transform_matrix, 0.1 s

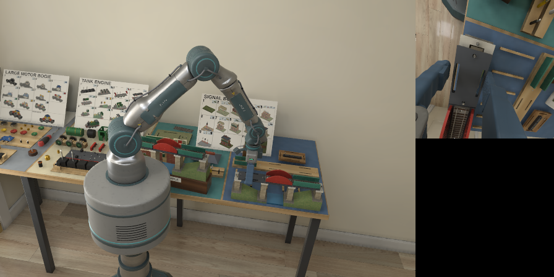R 62 -549 114, 6 -4 -100, 92 -38 7, 66. Base. Camera -1202 -16 1102, 83 -21 -52, -22 -97 5
matrix: 0.382 0.922 0.061 0.062 0.924 -0.380 -0.041 -0.549 -0.015 0.072 -0.997 0.114; gripper: 0.066
base: 0.000 0.000 0.000

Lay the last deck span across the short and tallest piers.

matrix: 0.382 0.922 0.060 0.064 0.924 -0.380 -0.042 -0.550 -0.016 0.072 -0.997 0.124
